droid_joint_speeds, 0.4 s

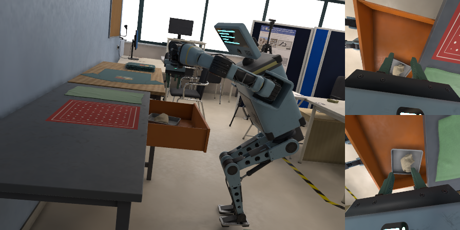R joints 135 19 -83 71 97 -103 -36, 599 -105 337, 1 1 -100, 100 0 1, 46. L joints 142 20 -95 73 105 -96 143, 593 113 328, 0 0 -100, 100 0 0, 46. Torso joints 295. Base. Camera 701 1740 618, -8 -96 -27, -99 4 13

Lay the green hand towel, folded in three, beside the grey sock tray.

[0.01, 0.00, 0.00, 0.03, 0.00, 0.00, 0.03, 0.59, 0.01, 0.03, 0.00, 0.04, 0.00, 0.00, 0.02, 0.58, 0.000, 0.177, -0.108, 0.008]
